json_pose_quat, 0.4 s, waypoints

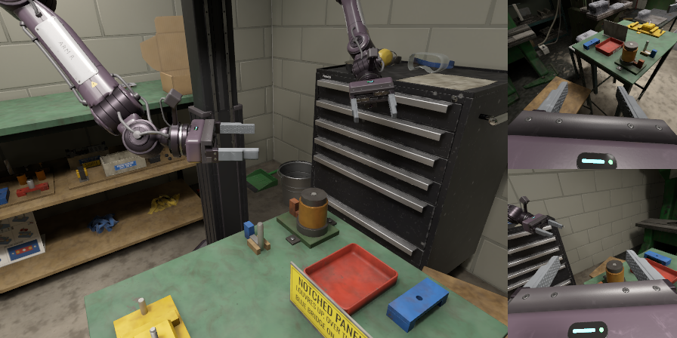R 377 -173 976, 51 86 -7, 85 -52 -6, 110. L 396 200 957, 65 -62 -44, -73 -67 -14, 80. Base. Camera 860 -487 1197, -75 49 -44, 57 82 -4
{"right": {"position": [0.377, -0.173, 0.976], "rotation": [0.353, -0.648, -0.341, -0.582], "gripper": 0.110}, "left": {"position": [0.396, 0.200, 0.957], "rotation": [0.156, 0.760, -0.375, 0.507], "gripper": 0.080}, "base": [0.000, 0.000, 0.000]}

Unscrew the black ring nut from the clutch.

{"right": {"position": [0.376, -0.175, 0.919], "rotation": [0.354, -0.647, -0.341, -0.583]}, "left": {"position": [0.396, 0.199, 0.900], "rotation": [0.155, 0.761, -0.375, 0.507]}}
